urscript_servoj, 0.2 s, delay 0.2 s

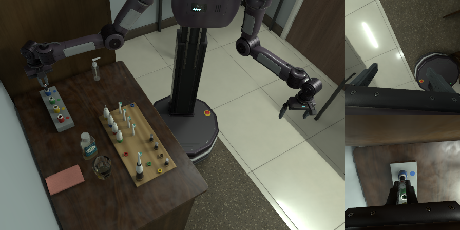R joints 12 31 69 55 36 -88 43, 196 -739 114, 0 0 -100, -49 87 0, 13. L joints 0 0 37 96 1 -97 -38, 375 456 106, 0 0 -100, 0 -100 0, 110. Torso joints 843. Base. Camera 1217 -239 1256, -59 8 -80, 4 100 7
servoj([0.2148, 0.5428, 1.2057, 0.9659, 0.6204, -1.5387, 0.7442]) # right
rq_move(226) # right
servoj([0.0056, 0.0058, 0.6501, 1.6787, 0.0167, -1.6869, -0.6668]) # left
rq_move(0) # left
set_torso([0.843])
set_base([0.000, 0.000, 0.0000])

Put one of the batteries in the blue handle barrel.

servoj([0.2363, 0.5447, 1.2295, 0.9078, 0.5985, -1.4783, 0.7478]) # right
rq_move(255) # right
set_base([0.000, 0.000, 0.0001])
